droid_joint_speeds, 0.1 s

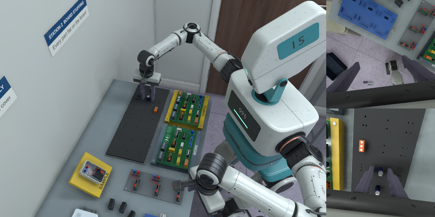R joints 120 78 -118 107 -84 90 -28, 400 -423 22, 0 0 -100, 82 -58 0, 40. L joints 127 48 -102 97 -64 102 -131, 436 251 190, 0 0 -100, 0 -100 0, 128. Torso joints 257. Base. Camera 659 508 1040, -23 -62 -75, -94 34 0

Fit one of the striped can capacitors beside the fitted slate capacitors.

[-0.01, 0.06, 0.01, -0.01, 0.03, -0.04, -0.07, 0.90, 0.00, 0.00, 0.00, 0.00, 0.00, 0.00, 0.00, 0.00, 0.000, 0.000, 0.000, 0.00]
